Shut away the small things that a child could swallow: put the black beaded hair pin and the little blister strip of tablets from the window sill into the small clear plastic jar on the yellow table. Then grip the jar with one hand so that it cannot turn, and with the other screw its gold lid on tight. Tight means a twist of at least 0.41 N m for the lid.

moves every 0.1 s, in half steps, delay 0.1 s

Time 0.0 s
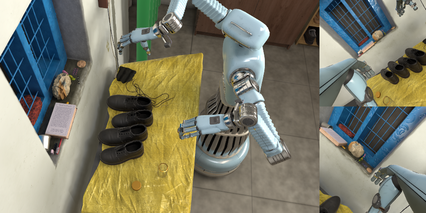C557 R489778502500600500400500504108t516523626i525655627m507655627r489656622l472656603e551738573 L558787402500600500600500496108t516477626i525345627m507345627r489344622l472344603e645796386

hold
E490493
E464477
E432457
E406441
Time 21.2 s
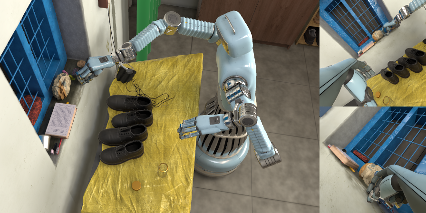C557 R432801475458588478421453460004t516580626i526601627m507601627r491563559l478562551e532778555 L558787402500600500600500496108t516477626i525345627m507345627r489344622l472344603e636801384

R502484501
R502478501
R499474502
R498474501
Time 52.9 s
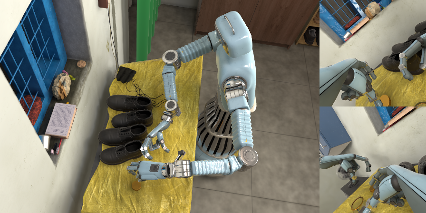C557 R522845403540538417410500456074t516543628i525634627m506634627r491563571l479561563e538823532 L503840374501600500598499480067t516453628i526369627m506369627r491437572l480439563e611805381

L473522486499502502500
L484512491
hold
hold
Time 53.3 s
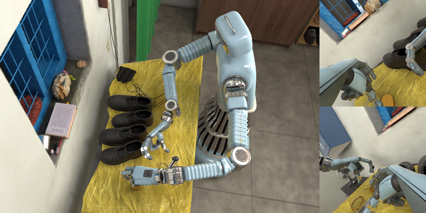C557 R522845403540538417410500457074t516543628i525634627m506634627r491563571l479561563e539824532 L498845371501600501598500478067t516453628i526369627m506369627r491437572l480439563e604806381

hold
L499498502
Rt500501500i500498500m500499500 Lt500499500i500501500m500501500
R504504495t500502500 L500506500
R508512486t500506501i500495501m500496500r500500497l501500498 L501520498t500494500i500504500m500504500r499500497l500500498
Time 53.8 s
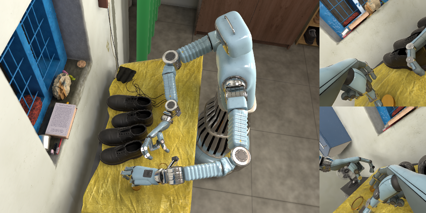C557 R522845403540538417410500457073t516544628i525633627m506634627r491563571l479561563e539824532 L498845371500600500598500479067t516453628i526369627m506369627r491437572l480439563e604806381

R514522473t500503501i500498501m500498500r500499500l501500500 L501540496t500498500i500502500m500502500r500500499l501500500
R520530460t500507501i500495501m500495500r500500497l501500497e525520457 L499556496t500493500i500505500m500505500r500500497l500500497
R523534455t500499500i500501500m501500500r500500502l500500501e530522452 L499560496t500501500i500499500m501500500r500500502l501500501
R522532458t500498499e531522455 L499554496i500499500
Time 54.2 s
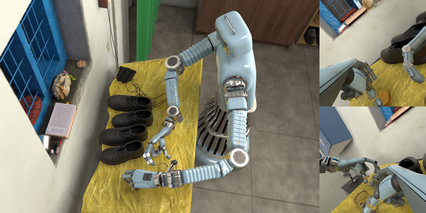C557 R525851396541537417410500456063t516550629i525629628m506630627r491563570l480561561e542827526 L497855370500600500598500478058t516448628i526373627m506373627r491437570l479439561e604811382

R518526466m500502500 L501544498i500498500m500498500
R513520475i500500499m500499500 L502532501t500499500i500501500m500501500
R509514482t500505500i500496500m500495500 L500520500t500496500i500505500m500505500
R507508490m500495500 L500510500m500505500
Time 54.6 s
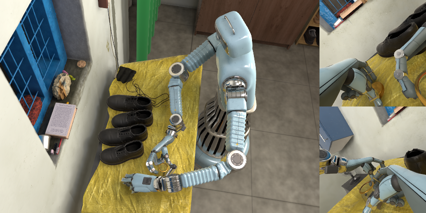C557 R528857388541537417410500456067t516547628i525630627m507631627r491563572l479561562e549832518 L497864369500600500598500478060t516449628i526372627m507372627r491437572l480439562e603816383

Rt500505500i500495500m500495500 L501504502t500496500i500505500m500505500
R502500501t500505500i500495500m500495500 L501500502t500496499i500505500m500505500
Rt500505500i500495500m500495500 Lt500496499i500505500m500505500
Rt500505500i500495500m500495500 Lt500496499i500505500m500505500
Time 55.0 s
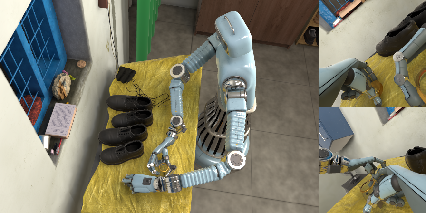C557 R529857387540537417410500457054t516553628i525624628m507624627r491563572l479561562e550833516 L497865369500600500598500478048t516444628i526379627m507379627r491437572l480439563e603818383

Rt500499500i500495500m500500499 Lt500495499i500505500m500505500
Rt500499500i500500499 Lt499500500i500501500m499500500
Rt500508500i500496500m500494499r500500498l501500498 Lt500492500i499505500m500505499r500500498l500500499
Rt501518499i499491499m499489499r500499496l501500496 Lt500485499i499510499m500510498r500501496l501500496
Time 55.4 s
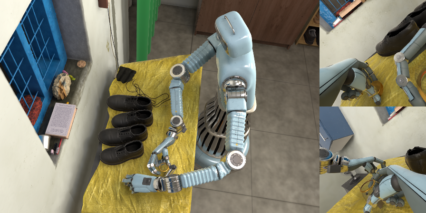C557 R529857387540537417410500457053t516553628i526621627m507624627r491563572l479561562e550833516 L497865369500600500598500478042t516440627i526382627m506381627r491437572l480439562e603817383

R500498500499500502500t501523498i499486499m499485498 L502486501t501477497i499514498m500514497
R500500500499500504500r499500496l501500497 L502472501r500500496l501500496
R502500501496500505500t501519497i499484498m500483497r499500496l501500497 L499460502t502475494i498519497m499519496r500500496l501500497e504470495
R501500502496500505500l501500497 L499452502l501500497
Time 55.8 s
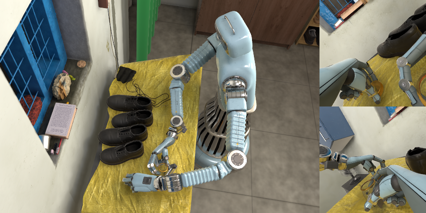C557 R529857387540538416410498457044t516562628i526621628m506622627r491563567l480561558e551833516 L498861369500600500598500479038t516436628i527383627m507382627r491438567l480439558e603816383

R501498502496500505500r500500496l500500497 L500454500r499500496l500500497
Rr500500496l500500497e500498500 L500466500r499500496l500500497
R500498500499500502500 L500480500
Rr500500496l500500497 L502492501r500500497l500500497
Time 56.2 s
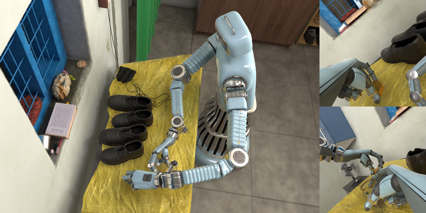C557 R529857387539537416410495456044t516562628i526621628m507622628r491562563l479561554e552835516 L497853369500600500598500479037t516437627i526384628m506383627r491439563l479439554e603810382

R502500501
Lr500499498l500499497
Rt500517497r499502498l500501498
L505494504t503478496i498516497m500516497r499498499
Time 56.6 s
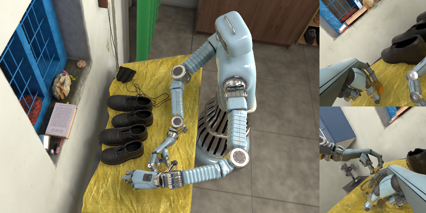C557 R529858387538538416410494457044t516562628i526621628m507622628r491562560l478561552e551835516 L497852369500600500598500479037t516437627i526384628m506383627r491438560l478438552e604810382

L512488508500502500500t502480497i498515498m501515497r499498499
Rr499502499 L525476515499504502500t502481497i498514498r499498499
L539464523500506500500t502482498m500514498r499498499
L553452532500508500500t502483498
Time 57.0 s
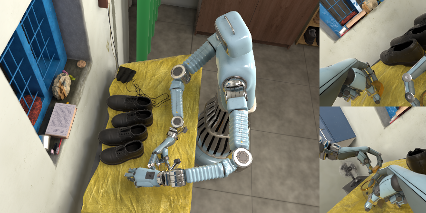C557 R529858387538537416410494457043t516562628i526621628m507623628r490564558l478562551e551835516 L501849371499600500597501477037t516437627i527384628m507383627r490437559l478438551e607809381

L564444537500510500500i498513498m499513498
L570448540501510498500r500499499
L573456543501510498500t502483497
L572474541501510498500i498512498
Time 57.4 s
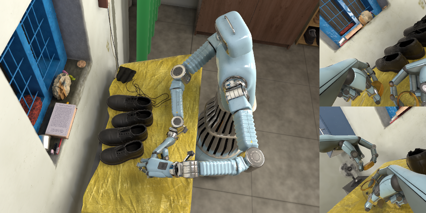C557 R529857387539537416410494456043t516562628i526621628m507623628r490565558l478562551e552835516 L515838379499600499595500470038t516438627i527384628m506384628r490436558l478438551e619808381

L564492537502508499500m500512497
L548506528502506499500
L532516519t501484498
L518518511
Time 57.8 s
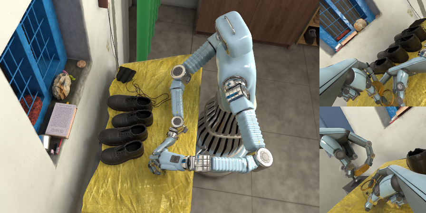C557 R529857387539537416410494456043t516562628i526621628m507623628r490565558l478562551e551835516 L527837386499600500594501466038t517438627i526384628m506384628r490435557l478438551e630812384

L507514504
hold
L499502502
L499500502
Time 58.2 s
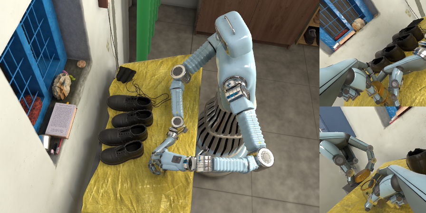C557 R529857387538538416410494457043t516562628i526621628m507623628r490565558l478562551e551835516 L529840387500600500594500466038t517438627i526384628m506384628r490435557l478438551e633814385

hold
hold
L500502500e504492499
L500506500e504492499
L500508500500496500500e506500502
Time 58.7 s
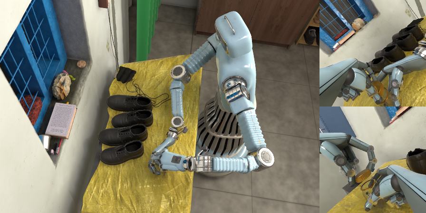C557 R529858387538538416410494457043t516562628i526621628m507623628r490565558l478562551e551835516 L528840387500600500594500465038t517438627i526384628m506384628r490435557l478438551e633814385

L500508500500486500500e515502504
L501508502500476500500e523500506
R499500502 L499508502500468500500
L501506502500464500500
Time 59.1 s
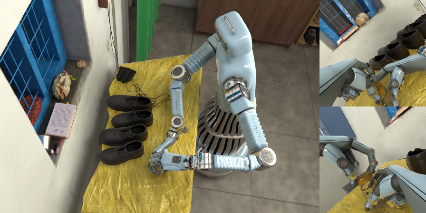C557 R529858387538538416410494457043t516562628i526621628m507623628r490565558l478562551e551835516 L528842387500600500598500478038t517438627i526384628m506384628r490435557l478438551e635814385

L501508502500462500500
L501510502500462500500
Rt503517497 L502512501500464500500
L502512501500468500500
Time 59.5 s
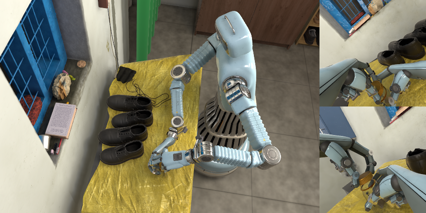C557 R529858388538537416410494457043t515562628i526621628m507623628r490565558l478562551e551835516 L528842387500600500600500506038t516438627i526384628m506384628r490435557l478438551e639811386

L502512501500472500500
L502512501500480500500
hold
hold
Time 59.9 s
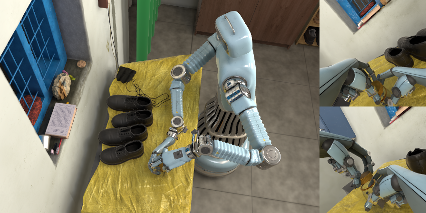C557 R529858388538537416410494457044t516562628i526621628m507623628r490565558l478562551e551835516 L528843387499600500597501524038t516438627i526384628m506383628r490435557l478438551e639811386

hold
L502508501
L502504501501502498500
L502500501501512498500
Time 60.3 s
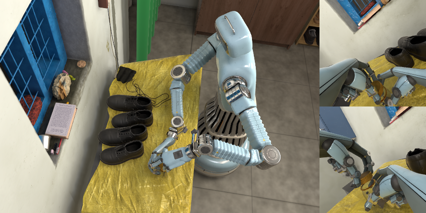C557 R529858388538537416410494457044t516562628i526621628m507623628r490565558l478562551e552835516 L528842387499600500597501524038t516438627i526384628m506384628r490435557l478438551e639811386

L504498501500522500500
L504500501500528500500
L504500501500526500500
L502502501499516502500
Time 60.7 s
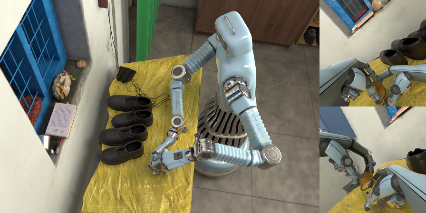C557 R529857387538537416410494456044t516562628i526621628m507623628r490565558l478562551e551835516 L529842387500600500599500510038t516438627i526384628m506384628r490435557l478438551e640810386

hold
L500504500500498500500
L500506500500492500500
L501506502500488500500
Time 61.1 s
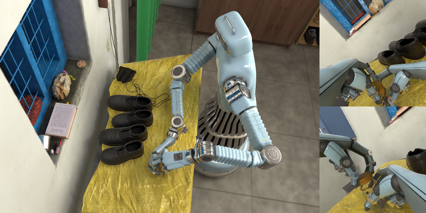C557 R529858387538538416410494457044t517562628i526622628m507623628r490565558l478562551e551835516 L529842387500600500600500504038t517438627i526384628m506384627r490435557l478438551e640811386

L501508502500486500500
L502510501501484498500e500494500
L502508501500484500500e501494498
L499506502500484500500
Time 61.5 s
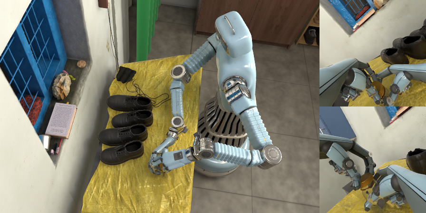C557 R529858387538538416410494456044t516562628i526621628m507623628r490565558l478562551e551835516 L529844387500600500599500515038t516438627i526384628m506384627r490435557l478438551e640810386

L501506502500486500500
L501504502500492500500
hold
R500498500
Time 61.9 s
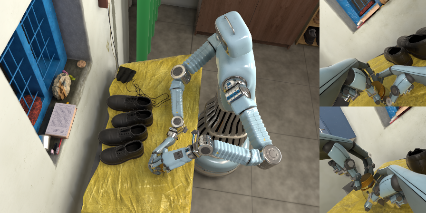C557 R529858388538537416410494457044t516562628i526621628m507623628r490565558l478562551e551835516 L529844387500600500597500523038t516438627i526384628m506384627r490435557l478438551e640810386

hold
L501504502500502500500t502483498i497513498m501512498
L502504501500514500500
L502502501501532498500
L502502499501554498500
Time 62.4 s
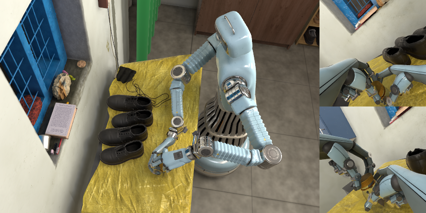C557 R529858388538537416410494457044t516562628i526621628m507623628r490565558l478562551e552835516 L529844387500600500599500516038t516438627i525384627m507384627r490435557l478438551e640810386

R500498500500500500500 L501504498500572500500
L501502498499582502500
L500502500500588500500
L499502502502590501500
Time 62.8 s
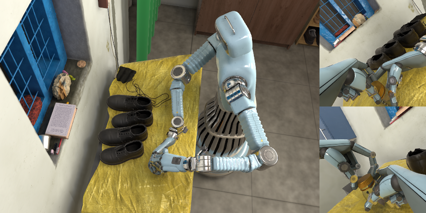C557 R529857387538537415410494457044t516562628i526621628m507623628r490565558l478562551e552835516 L529844386501600499593499463038t517438627i525384627m507384627r490435557l478438551e635810385

L499502502502590501500
L499502502500586500500
L499502502500582500500
L500502500500576500500
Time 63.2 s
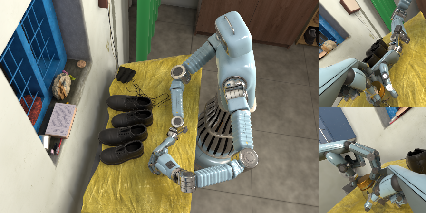C557 R529858388538538415410494457044t516562628i526621628m507623628r490565558l478562551e552835516 L528844386500600500551500414038t517438627i525384628m507384627r490435557l478438551e613809381

L501502498500568500500
L501502498500562500500e399488519
L500500500500544500500t501492499i499506499m500506499
L502500501500520500500t500501500i500499500m500500501e471494508
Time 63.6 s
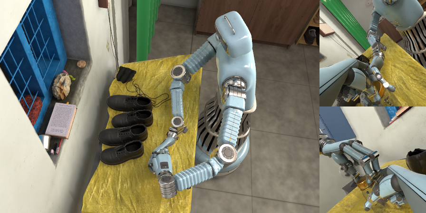C557 R529858387538538416410494457044t517562628i526621628m507622628r490565558l478562551e552835516 L528844386499600500504500400038t517438627i525384628m507384628r490435557l478438551e589805384

Lt500502500i500498500m500498500
R499498502 L501500502500498500500t500504501i500496500m500496500
L499502502501494498500t500509501i500492500m500491499r500502503l501501503
R499498502 L502500501500490500500t499509500i500491499m500491499r500501505l501501504
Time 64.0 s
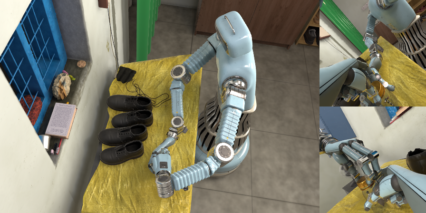C557 R529858387538537416410494457044t517562628i526621628m507622628r490565558l478562551e552835516 L528844386500600500501500400045t517442628i525381628m507380628r490435557l478438551e586804385

L502498501500474500500t499506500i500495500m500494500r500503507l501501508
L501498502500458500500t500501500i500499500m500499500r500500508
L501498504500448500500t500499500m500501500e583506484
L501498504500438500500r500499505l501500502e594538489
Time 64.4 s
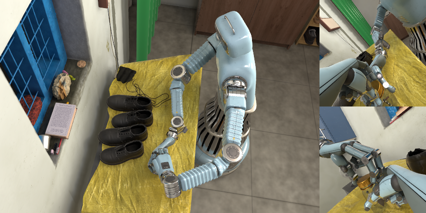C557 R529857387538537416410494456044t517562628i526622628m507622628r490565558l478562551e552835516 L528845386500600500519500402059t516448628i525374627m507373627r491438565l479439558e595802382

L502498501501428502500m500501500l501500502
R502498501 L504496499501420502500r500500503l501500502
L504498501500408500500r500500502l501500502
L501500502500400500500r500500502
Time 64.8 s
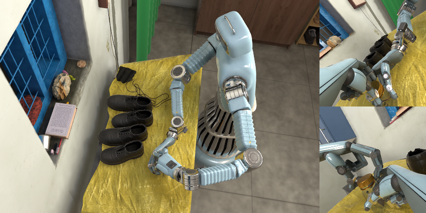C557 R529858387538537416410494456044t517562628i526622628m507622628r490565558l478562551e551835516 L529845386501600500572499431057t516447628i525374627m507374627r491437570l479439561e618809382

L501498502499406502500l501500501
Rt500517497i498483498 L501496504499418504500
L498498506501428502500t500495500i500505500m500505500e545474511
L498500508501438502500
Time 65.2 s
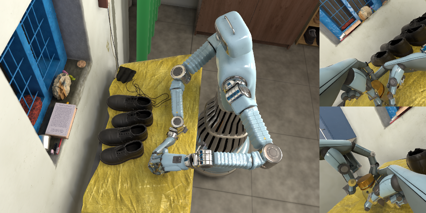C557 R529858387538537416410494456044t517562628i526622628m507622628r490565558l478562551e552835516 L529844387501600500600499491056t516447628i525374627m507375627r491437572l479439562e639806385

L499500504499450502500i500505500m500505500
L499498502499470502500t500496500i500505500m500505500
L499498502499486502500t500496499i500505500m500505500
Li500505500m500500499
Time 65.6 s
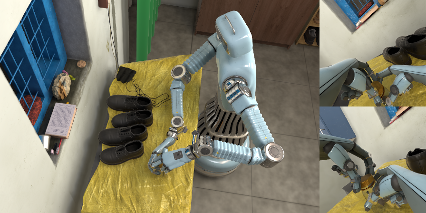C557 R529858387538537416410494457044t516562628i526621628m507623628r490565558l478562551e552835516 L528844387499600500598501522044t516442628i525381628m507381628r491437572l479439562e641804386

L501502502501506498500t500501500i501500500m500500499
L502502501501532498500t500497500i500503499m500504499r500500498l501500499e502474501
L502502499501558498500t500492500i499506499m500509499r500501496l501500496
L501500498500570500500t500487499i499509499m500510499
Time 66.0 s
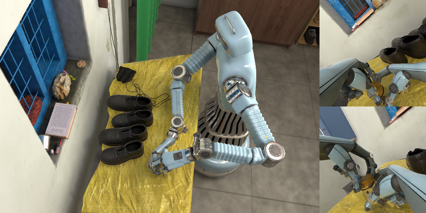C557 R529858387538537416410494457044t516562628i526621628m507623628r490565558l478562551e552835516 L529845387501600500600499507042t516440627i526383627m507382627r491437571l479439562e641802386

L501500498499572502500r500500496l501500496
L501500498499574502500t500487498i499509499m500510498r500500496l501500497
L499500498502584501500r499500496l501500497
L498502499502592499500r499500496l500500497e389498479
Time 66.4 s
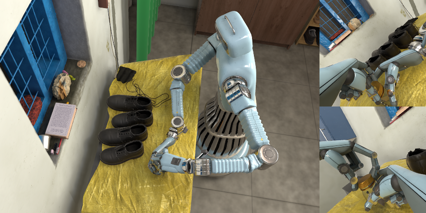C557 R529858387538538416410494457044t516562628i526621628m507623628r490565558l478562551e552835516 L529845387500600499592500461039t516439628i526384627m507383627r491438566l480439558e634806384

L498500499500588500500t501487499m500510499r499500496l500500497
L498500499500578500500
L498500499500572500500r500499497l500499497
L501498498498564499500
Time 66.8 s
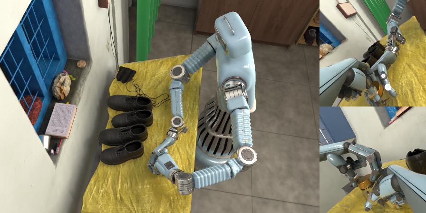C557 R529858388538538416410494457044t516562628i525621628m507623628r490565558l478562551e551835516 L528845387500600501545501411039t516438627i526384627m507383627r491439562l479439554e611804381

L501498498498556499500e407490513
L501498498500554500500r499499498l500499498
L500498500500542500500
L498498501498520499500
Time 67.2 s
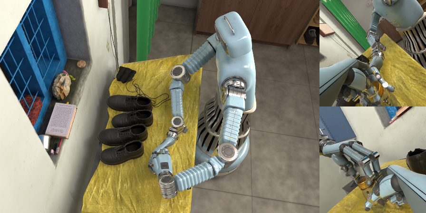C557 R529858387538538416410494457044t516562628i525622628m507623628r490565558l478562551e551835516 L528845386500600501505501400038t516438628i526384627m507383627r491438559l478437551e590803383

L499498502498506499500r500498499
hold
hold
Lt500494499i499504499m500505499
L502498501500498500500t499500500i500501500m500501500r500501500
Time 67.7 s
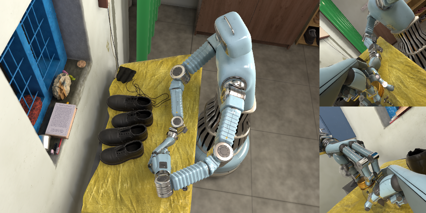C557 R529858387538537416410494457044t517562628i525622628m507623628r490565558l478562551e551835516 L528845386500600500499500400038t516438628i526384627m507383627r491436558l478437551e585804385

Lt500502500i500498500m500498500
L500498500500498500500t500504501i500496500m500496500e506492502
L499500502500492500500t500507501i500491500m500492500r500500502l500500502
L501498502500484500500t500508500i500491500m500492500r500501505l502503505
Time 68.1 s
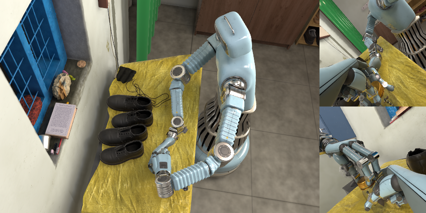C557 R529858387539537416410494456044t516562628i525622628m507623628r490565558l478562551e551835516 L528845386500600500501500400044t516441628i526382627m507380627r491437558l478437551e586803384

L502500501500470500500t500505500i500494500m500496500r500500510l502503506
L502500501502456501500t500501500i500499500l501501505e575492486
L503500503502450501500m500501500r500500505l501500503e583508486
L501500502500442500500r500500503l501500502e594536491
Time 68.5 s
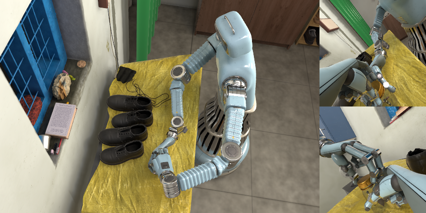C557 R529858387538537416410494456044t516562628i525622628m507623628r490565558l478562551e552835516 L528845386500600500522500402058t516448628i526374627m507374627r491438566l479440557e596800382

L501498502500430500500r500500503l501500502e607548497
L504498499499420502500l501500502
L504498499499410502500r499499502l500500502
L502498501499400502500l500500502
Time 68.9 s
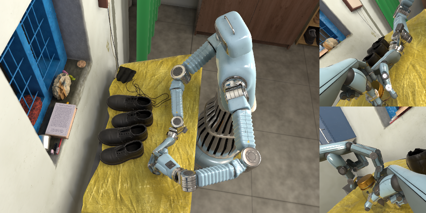C557 R529858387538537416410494456044t516562628i525622628m507623628r490565558l478562551e552835516 L528845387501600500561499421056t516447628i526374627m507374627r491438570l479440559e618808381

L501496502501408502500l501500502
L501496504501422502500r500500501
L500500506499430502500t500497499i500505500m500505500l501500501e537460510
L500500506499438502500
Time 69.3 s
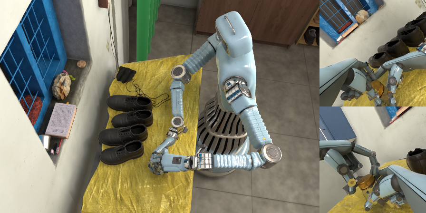C557 R529858387539537416410494456044t516562628i525622628m507623628r490565558l478562551e552835516 L529845386501600500599499484056t516447628i526374627m507374627r490437571l480440562e639803385

L499500504501448502500t500497499i500505500m500505500
L498500501501466502500t500495500i500505500m500505500
L499498502500484500500t500495500i500505500m500505500
L502500501500494500500t500495500i500505500m500500499
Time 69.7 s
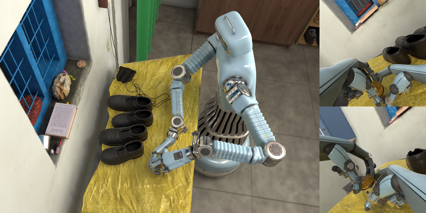C557 R529858387538537416410494457044t516562628i525622628m507623628r490565558l478562551e552835516 L529845387499600500598500522046t516442627i526380627m507380628r490437572l480440562e641801386

L502500501500500500500t500499500i500501500m500499500
L502502501501526498500t500494500i499504500m500505499r500500498l500499499
L502502501499554498500t500486498i499509499m500512498r500501496l501500497e502490501
L501500496500568500500t501478497i498515498m499516497l501500496e490524497
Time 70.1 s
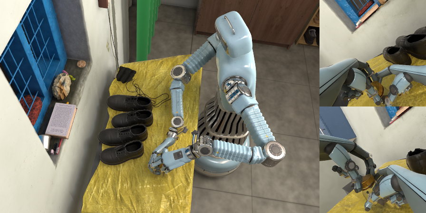C557 R529858387538537416410494457044t516562628i526622628m507623628r490565558l478562551e552835516 L529845387500600500599500517042t516439628i526382627m507380627r490437572l479440562e641800386

L499500496500574500500r500500496e465558492
L499502498499578502500t501479496i498515498m499516497r500500496l501500497
Rt499516497 L499502498501582502500t501479496r500500496l501500497
L499500498502584501500r500500496l501500497
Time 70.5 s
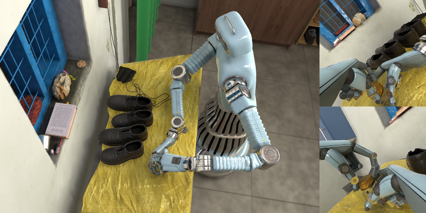C557 R529858387538538416410494457044t516562628i525622628m507623628r490565558l478562551e551835516 L529845387501600500593499464037t516437628i526384627m506382627r491438567l480440558e635808384

L496502499500586500500r500500496l500500497
L496500499500582500500
L496500499500570500500r499500496l500500497e391464496
L496500499498558501500
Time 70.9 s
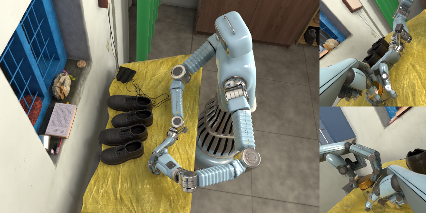C557 R529858388538538416410494457044t515562628i525622628m507623628r490565558l478562551e551835516 L528845387500600501555500416037t516437628i525384627m506382627r491438563l479439554e612808381

L499498498498546501500e424478506
L501498498500534500500r500498498l500499498
L500498500500518500500
Lt496479495i499516497l500498499
